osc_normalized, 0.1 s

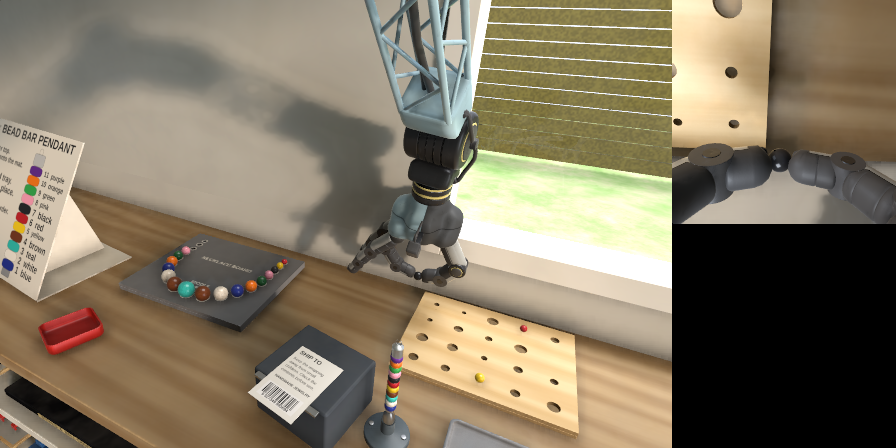R 902 -128 69, 19 7 -98, -7 100 6, 10, tips 0 -20 158, 30 112 167, 0 13 160, -30 110 168. Camera 277 -290 480, 79 42 -44, 48 -88 3

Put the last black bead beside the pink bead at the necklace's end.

[-0.036, 0.126, 0.018, -0.006, 0.006, 0.006, 1.00, 0.000, 0.000, 0.000, 0.000, 0.000, 0.000, 0.000, 0.000, 0.000, 0.000, 0.000, 0.000]
